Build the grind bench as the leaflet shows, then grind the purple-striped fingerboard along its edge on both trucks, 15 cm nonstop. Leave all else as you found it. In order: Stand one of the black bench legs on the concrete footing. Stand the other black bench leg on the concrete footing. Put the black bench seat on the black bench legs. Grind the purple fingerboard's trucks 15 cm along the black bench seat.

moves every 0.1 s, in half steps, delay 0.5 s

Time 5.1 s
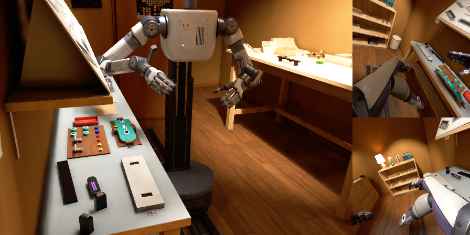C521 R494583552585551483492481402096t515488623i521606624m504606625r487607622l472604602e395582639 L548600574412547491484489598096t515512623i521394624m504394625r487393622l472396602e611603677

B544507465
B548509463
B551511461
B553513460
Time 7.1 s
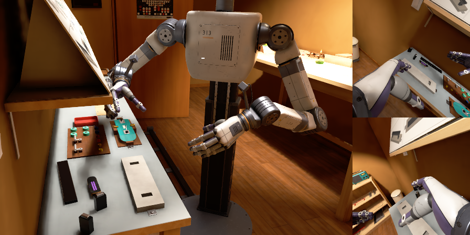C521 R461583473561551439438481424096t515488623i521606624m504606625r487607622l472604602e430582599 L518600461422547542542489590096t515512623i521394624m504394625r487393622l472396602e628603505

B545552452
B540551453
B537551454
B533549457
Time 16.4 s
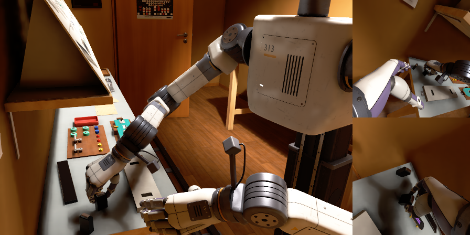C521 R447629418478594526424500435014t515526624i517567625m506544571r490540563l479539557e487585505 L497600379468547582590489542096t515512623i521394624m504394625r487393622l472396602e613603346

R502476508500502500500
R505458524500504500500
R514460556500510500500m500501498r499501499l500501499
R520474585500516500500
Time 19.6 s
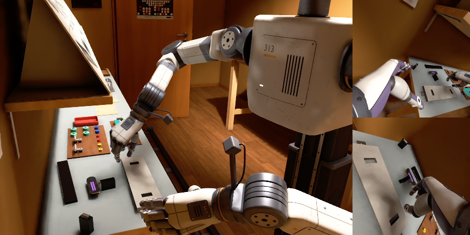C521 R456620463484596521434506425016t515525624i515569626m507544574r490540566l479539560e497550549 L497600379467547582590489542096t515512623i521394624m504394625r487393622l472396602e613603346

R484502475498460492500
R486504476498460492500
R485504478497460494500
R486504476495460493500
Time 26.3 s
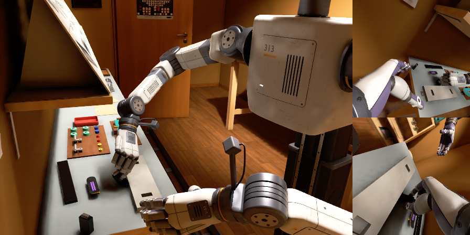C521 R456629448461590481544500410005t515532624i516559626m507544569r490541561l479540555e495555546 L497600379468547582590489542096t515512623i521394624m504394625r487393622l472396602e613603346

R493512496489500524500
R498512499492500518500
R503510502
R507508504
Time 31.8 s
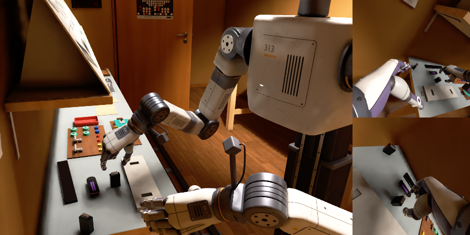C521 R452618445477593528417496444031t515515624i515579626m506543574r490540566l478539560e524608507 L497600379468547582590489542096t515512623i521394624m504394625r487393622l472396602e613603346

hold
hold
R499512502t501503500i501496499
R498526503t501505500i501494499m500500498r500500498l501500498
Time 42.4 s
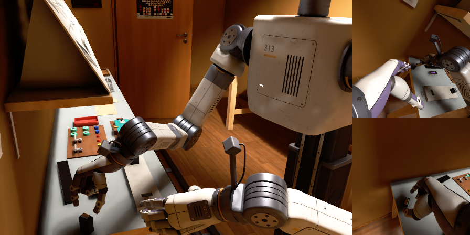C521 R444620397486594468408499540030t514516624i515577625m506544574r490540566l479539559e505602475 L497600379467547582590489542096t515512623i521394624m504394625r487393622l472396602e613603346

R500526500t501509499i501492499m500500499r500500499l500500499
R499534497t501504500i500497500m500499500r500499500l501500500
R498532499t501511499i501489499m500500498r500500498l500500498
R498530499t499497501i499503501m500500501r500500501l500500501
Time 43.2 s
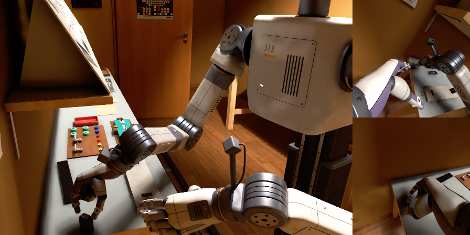C521 R444625397486593467408500540022t515521624i516573625m506543574r490540566l479539559e507603476 L497600379468547582590489542096t515512623i521394624m504394625r487393622l472396602e613603346

hold
hold
Rt500506500i500494500
hold
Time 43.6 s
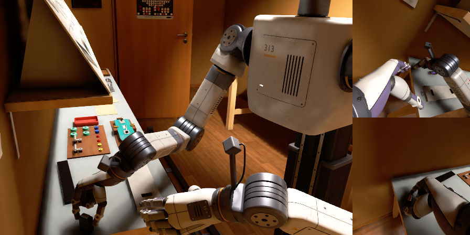C521 R444629397486593467408500540025t515519625i515575626m506543574r490540566l479539560e508604476 L497600379468547582590489542096t515512623i521394624m504394625r487393622l472396602e613603346

Ri500494500
Rt500505500i500494500
Rt500504500i500494500
Rt500501500i500498500
Rt501508498i501491497m500500499r500500499l500500499
Rt502517495i503483494m500500497r500500497l501500497
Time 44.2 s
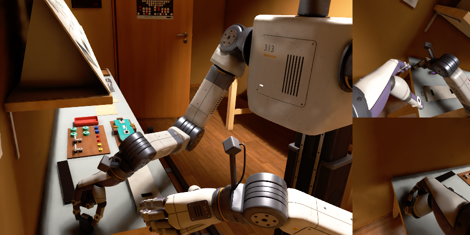C521 R444629397486593467408500540020t515523625i515571626m506543574r490540566l479539560e508604476 L497600379468547582590489542096t515512623i521394624m504394625r487393622l472396602e613603346

Rt502522493i503478493
Ri503480493m500500497r500500497l501501497
Rt502522493i503479493m500500497r500500497l501500498
Rm500500497r500500497l500500498
Rt502521494m500500497r500500497l500500498
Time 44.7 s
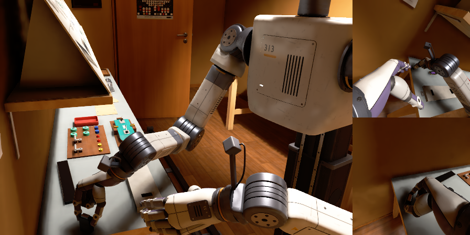C521 R444629397486593467408500540016t515525625i515568626m506543574r490540566l479539560e508604476 L497600379468547582590489542096t515512623i521394624m504394625r487393622l472396602e613603346

hold
Rm500500497r500501497l500501498
R502496501
R510484510500494500500m500500497r500501498l500501498
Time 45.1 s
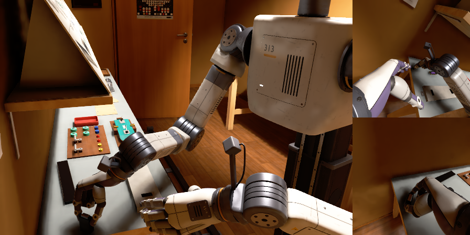C521 R444629397486593467408500540014t515526624i515566625m506544570r490540562l479540556e508604476 L497600379468547582590489542096t515512623i521394624m504394625r487393622l472396602e613603346

R523470525500486500500
R538472542500474500500m500501498r499501499l500501499e500502569
R550478554500466500500e503500592
R556486560500462500500e507496605
R558486560500462500500m500501499r500501499
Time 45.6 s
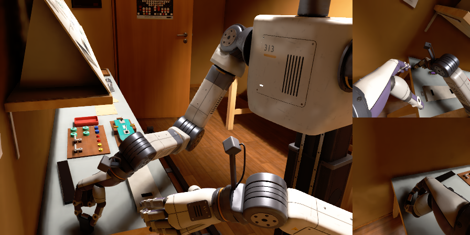C521 R444629397486593467408500540014t515526624i515566625m507544566r490541558l479540553e508604476 L497600379468547582590489542096t515512623i521394624m504394625r487393622l472396602e613603346

R558488560500462500500
R558488560500462500500
R558488560500460500500
R556488560499460497500
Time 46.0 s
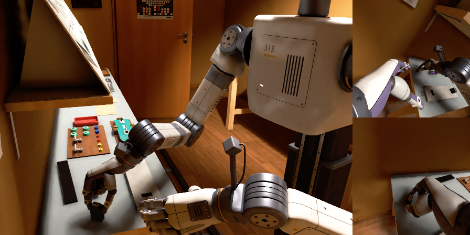C521 R451624404491593466403500525014t515526624i515566625m507544563r490542557l478541551e509605489 L497600379468547582590489542096t515512623i521394624m504394625r487393622l472396602e613603346

R553490556499464497500e501444604
R549496551500468500500
R536506537500476500500
R523514525500482500500
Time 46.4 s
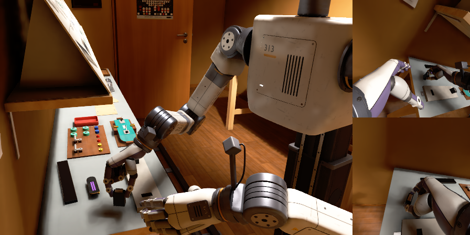C521 R463621416500593464400499499015t515526624i515566625m507545563r490542556l478542551e512602510 L497600379468547582590489542096t515512623i521394624m504394625r487393622l472396602e613603346

R510512510
R504506505
hold
hold
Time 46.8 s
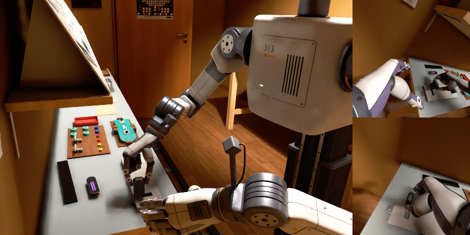C521 R473620426508593465403500476015t515526624i515566625m507545563r490542556l478542551e513592530 L497600379468547582590489542096t515512623i521394624m504394625r487393622l472396602e613603346

hold
R500502500
R502506501499500497500
R503510502
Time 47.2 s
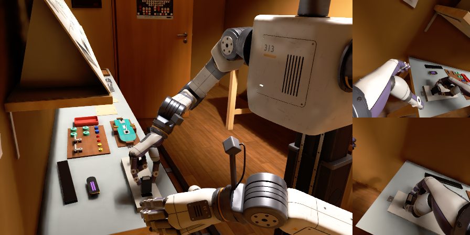C521 R478622430512593466406499466015t515526624i515566625m507545563r490542556l478542551e514588536 L497600379468547582590489542096t515512623i521394624m504394625r487393622l472396602e613603346

R501510503
R501510503t501521493r500501499
R500510500
R501510498
R500510500
R500510500
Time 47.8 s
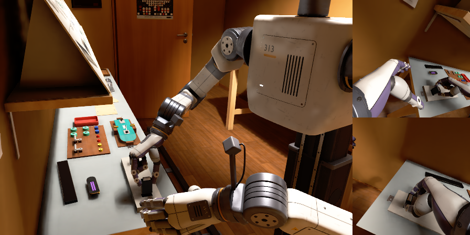C521 R478623430513593466406500466015t515526624i515566625m507545563r490542556l478542551e514587536 L497600379468547582590489542096t515512623i521394624m504394625r487393622l472396602e613603346

R500512500
R500512500
R500510500
R500508500
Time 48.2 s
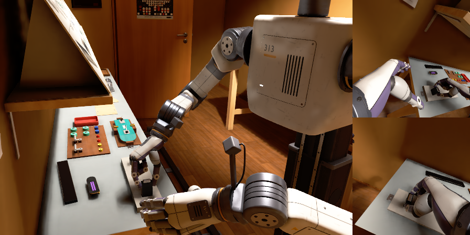C521 R478625430513593466406501466014t514526624i515566625m507545563r490543556l478542551e515588537 L497600379468547582590489542096t515512623i521394624m504394625r487393622l472396602e613603346

hold
hold
Rt501519495i503479494
Rt501514497i502488498m500499501
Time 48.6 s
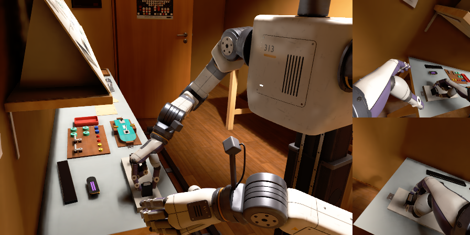C521 R478627430513593466406501466014t514526624i515566625m507545563r490543556l478542551e516588536 L497600379468547582590489542096t515512623i521394624m504394625r487393622l472396602e613603346

Rt500496502i500506502m500498503r500499502
Rt500478502i499527501m500499504r500497503l501499502
R500504500t499469500i499533499m500498506r500497506l501499503
Rt501468497i501527497m500501507r500499505l500499504
Ri501515497m500500506r500500504l500499503
Rm500501505r500500502
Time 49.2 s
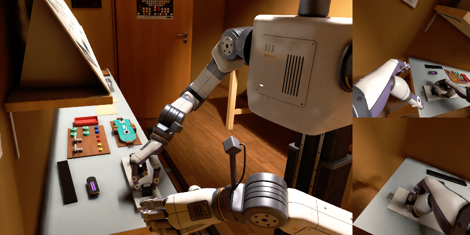C521 R478628430513593466406500466015t514526624i515566625m507545563r490543556l478542551e516589536 L497600379467547582590489542096t515512623i521394624m504394625r487393622l472396602e613603346

Rr500500502l500500502
Rr500500502l500500502
Rr500500502
Rr500500502l500500502
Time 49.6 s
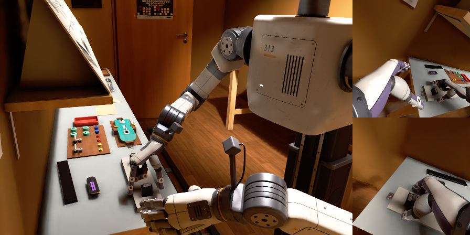C521 R478628430513593466406501466052t514502626i514596626m507543568r490540560l479541554e516589536 L497600379468547582590489542096t515512623i521394624m504394625r487393622l472396602e613603346

R500486500t500515501i500484500l501499502
R500462500t500516500i500482498
R484448504503500502500t500514497i500485494
R454450513510498506500t500510491i501487484
R426468520517496507500t500512484
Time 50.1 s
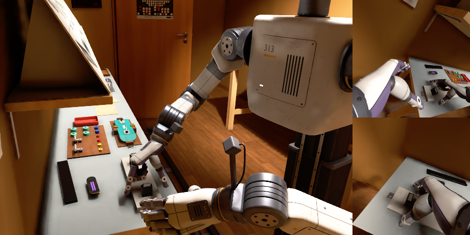C521 R478628430513593466406501466071t515488623i515605624m507544574r490540565l478540558e516589536 L497600379468547582590489542096t515512623i521394624m504394625r487393622l472396602e613603346

R410496525523496508500t500508488i500497493
R402514527525496509500t500504492i500499498
R400520526525496512500t499500500
R402520527524494511500t500505500i501494497m500500498r500500498l500500498
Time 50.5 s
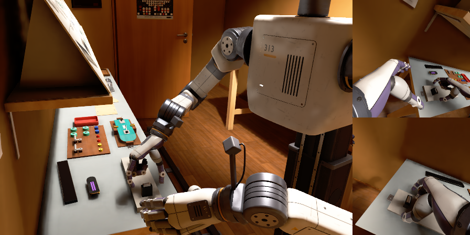C521 R478624431513593466406501466049t515502624i515588623m507544574r490540566l479539560e514587536 L497600379468547582590489542096t515512623i521394624m504394625r487393622l472396602e613603346

R402522527524494511500t500502499i500499500m500499500r500501500l500501500
R399522528525496512500t501501498i500501500r500500501l500500501
R400522526525496512500r500500501l500500501
R402522527525496512500
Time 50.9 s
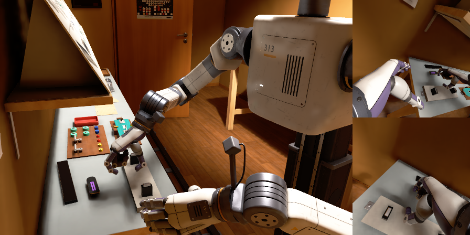C521 R463620435509597478407500464031t516515609i516578609m507544574r490540566l479539560e504583534 L497600379467547582590489542096t515512623i521394624m504394625r487393622l472396602e613603346

R402520527524496511500
R407522525524496511500
R413524524522496510500
R429526519517496510500
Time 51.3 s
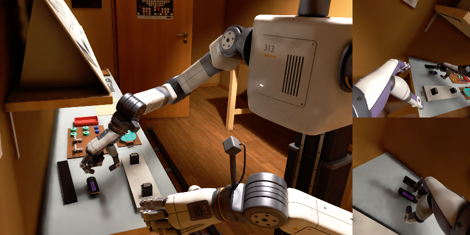C521 R443624442502600495408500461026t516518608i516575608m507543574r490540565l479539559e497581529 L497600379467547582590489542096t515512623i521394624m504394625r487393622l472396602e613603346

R454526513510498506500
R478520506505498503500
hold
R499502502501500503500
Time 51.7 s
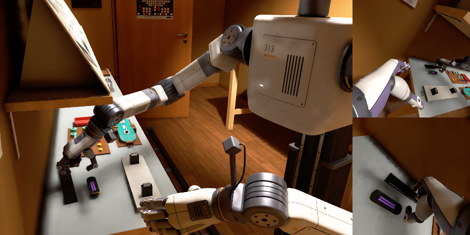C521 R423628448494599512409500458028t516517607i516577608m507543574r490540566l479539560e491580522 L497600379467547582590489542096t515512623i521394624m504394625r487393622l472396602e613603346

hold
hold
hold
R500504500
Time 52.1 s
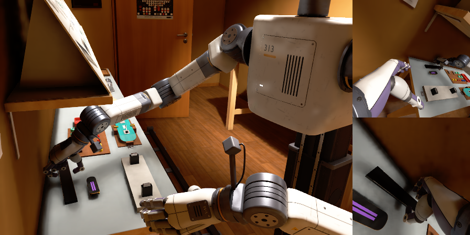C521 R410634452490597523410501456028t516517607i516577608m507543574r490540566l479539560e488581517 L497600379468547582590489542096t515512623i521394624m504394625r487393622l472396602e613603346

R501508503e497496501
R500512504501502498500
R498510503
R500510500
R500510500
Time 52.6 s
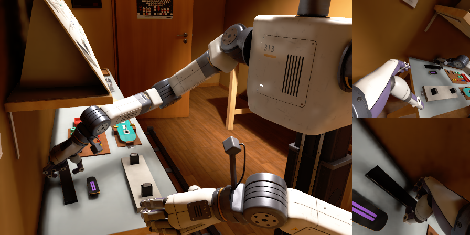C521 R409634452488597523410500456028t516517607i516577608m507543574r490540566l479539560e488581517 L497600379468547582590489542096t515512623i521394624m504394625r487393622l472396602e613603346

R500512500
R500512500
R500512500
R500510500
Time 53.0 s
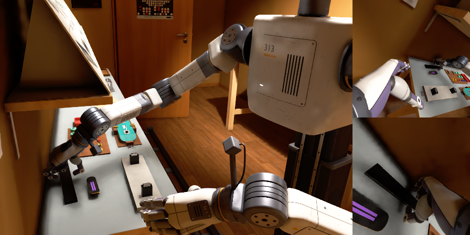C521 R409636453489597524410501457028t516517607i516577608m507543574r490540566l479539560e488580517 L497600379468547582590489542096t515512623i521394624m504394625r487393622l472396602e613603346

R501510498
R501510498
R502512501
R502500501t499500500
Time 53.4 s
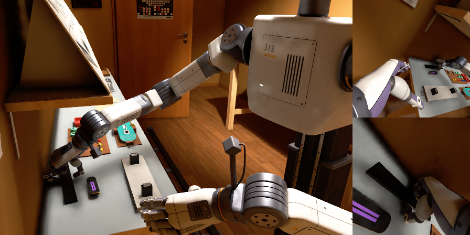C521 R409638453489597524410501457028t516517607i516577608m507543574r490540566l479539560e488581516 L497600379468547582590489542096t515512623i521394624m504394625r487393622l472396602e613603346

Ri500501501
Rt500499500
hold
R500500500
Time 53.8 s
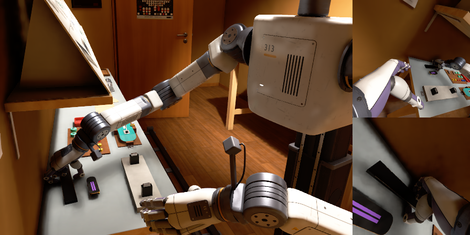C521 R409640453489597524410500457028t516517607i516577607m507543574r490540566l479539560e489582516 L497600379468547582590489542096t515512623i521394624m504394625r487393622l472396602e613603346

hold
Rt501505499i501495500
hold
Ri500495500
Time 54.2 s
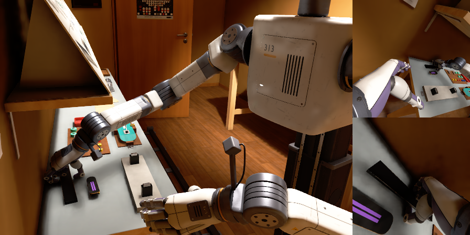C521 R409639453489597524410501457028t515517607i516577607m507543574r490540566l479539560e489582516 L497600379468547582590489542096t515512623i521394624m504394625r487393622l472396602e613603346

Rt500503500i500495500
Ri500495500
Rt500502500i501495500
Rt500500499i501497499
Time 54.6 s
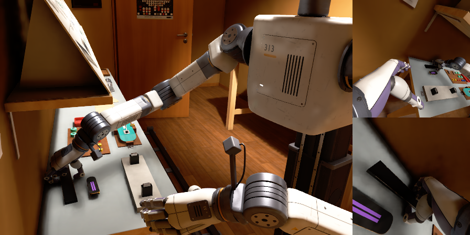C521 R409639453489597524410501457028t516517607i516576608m507543574r490540566l479539560e489582516 L497600379467547582590489542096t515512623i521394624m504394625r487393622l472396602e613603346

Rt500507498i501492496m500500497r500500498l500500498
Rt501514496i502486493r500500497l501500497
Rt501516495i502485493m500500497r500500497
Rt502517495i503483493m500500497r500500497l501501497
Rm500500497r500500497
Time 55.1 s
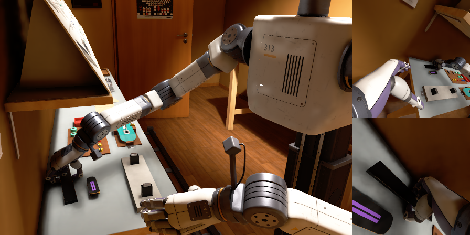C521 R409639453489597524410501457020t517522606i517570608m507543574r490540566l479539560e489582516 L497600379468547582590489542096t515512623i521394624m504394625r487393622l472396602e613603346

Rm500500497r500500497l500500498
Rt501517494m500500497r500500497l500500498
hold
R500496500i503482491m500500497r500501497l500501498
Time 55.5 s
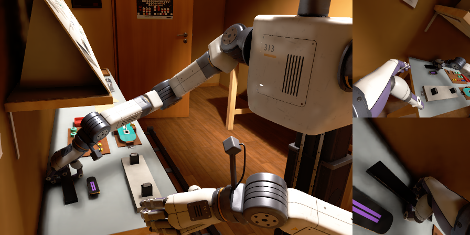C521 R409639453489597524410501457018t517523606i517569607m507543571r490540563l479539557e489582516 L497600379468547582590489542096t515512623i521394624m504394625r487393622l472396602e613603346

R504474500
R513450501
R546438501499502502500t501517493m500501498r499501499l500501499
R580444502500504500500
R605460502500506500500
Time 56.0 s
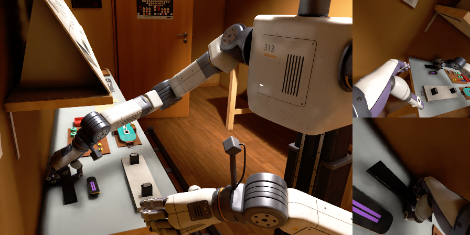C521 R409639453489597524410501456018t517523607i517569608m507543567r490540560l479540554e489582516 L497600379467547582590489542096t515512623i521394624m504394625r487393622l472396602e613603346

R613474504500508500500m500501499r500501499l500500499
R615482504500508500500
R615482504501508498500
R618480503501506498500e523498529
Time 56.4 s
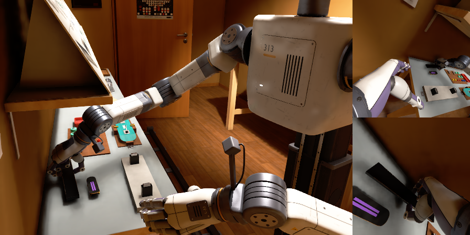C521 R411633453489597524410501457018t517523607i517569608m507543565r491541557l479541552e489580519 L497600379468547582590489542096t515512623i521394624m504394625r487393622l472396602e613603346

R615482504498506499500e521498524
R611484503498506499500
R604488504501506498500
R580496502501506498500
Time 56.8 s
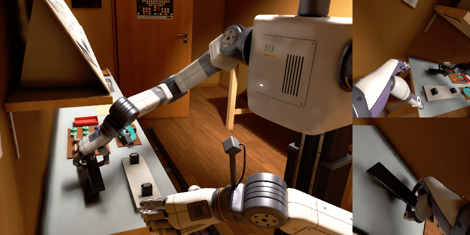C521 R432626453490597524408500460019t517523607i517569608m507545563r490542556l478542551e495579528 L497600379468547582590489542096t515512623i521394624m504394625r487393622l472396602e613603346

R553504500
R525506500
hold
hold
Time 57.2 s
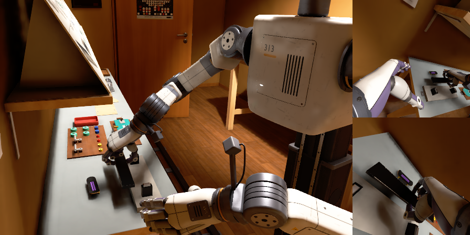C521 R457622454491597524406499465019t517523607i517569608m507545563r490542556l478542551e500579533 L497600379468547582590489542096t515512623i521394624m504394625r487393622l472396602e613603346

hold
hold
R501500498497500498500
R500506500493498496500
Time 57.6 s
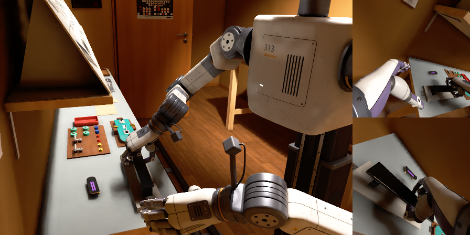C521 R469622454492597524406500467019t517523607i517569608m507545563r490542556l478542551e503582534 L497600379468547582590489542096t515512623i521394624m504394625r487393622l472396602e613603346

R501508503491498495500
R501510503
R502510501
R501510498
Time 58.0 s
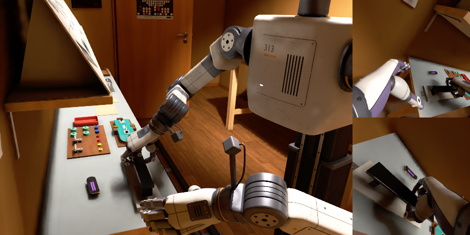C521 R470623454492597524406500467019t517523607i517569608m507545563r490542556l478542551e503582534 L497600379468547582590489542096t515512623i521394624m504394625r487393622l472396602e613603346

R501510498
R500510500
R500508500
R500504500
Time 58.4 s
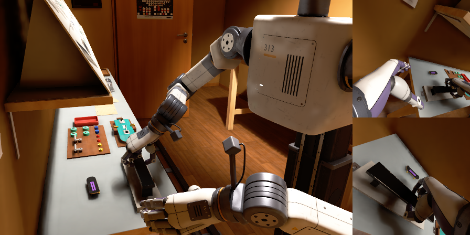C521 R470624454494598520406501466019t517523607i517569608m507545563r490542556l478542551e504581536 L497600379468547582590489542096t515512623i521394624m504394625r487393622l472396602e613603346

hold
hold
R500500500
hold
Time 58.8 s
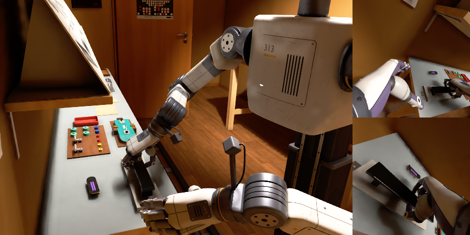C521 R470626454494598520406501466019t517523607i517569608m507545563r490542556l478542551e505581536 L497600379468547582590489542096t515512623i521394624m504394625r487393622l472396602e613603346

hold
hold
R500498500
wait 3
R500500500t500513496i502487495r500501500
Rt500504499i501496499r500501500
Rt500499500i500501500r500499500
Rt500496500i500503500r500499500
Rt499494500i499507499m500500501
Rt498492500i499509499m500499505r500499502l500499501
Rt499497500i499506500m500498507r500499506l501498505
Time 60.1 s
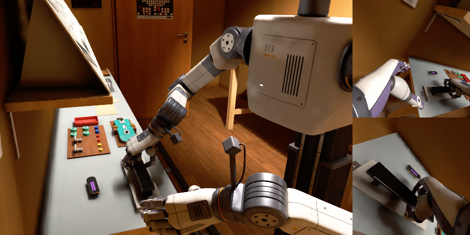C521 R470627454494598520406501466019t517523607i517569608m507545563r490542556l478542551e505581536 L497600379468547582590489542096t515512623i521394624m504394625r487393622l472396602e613603346

Ri500502500m500498508r500499505l500499504
Ri500499500m500500506l501499506
R500502500m500501504r500500502
Rr500500502l501499504
Rr500500502l500500502
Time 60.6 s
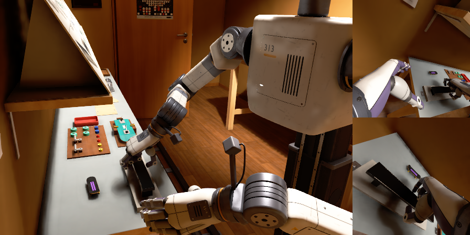C521 R470627454494598520406501466027t517518607i516574608m507545563r490542556l478541551e505581536 L497600379468547582590489542096t515512623i521394624m504394625r487393622l472396602e613603346

R498494499r500500502
R493470496r500500502
R479452493500498500500m500500501r500500502
R445468480500496500500
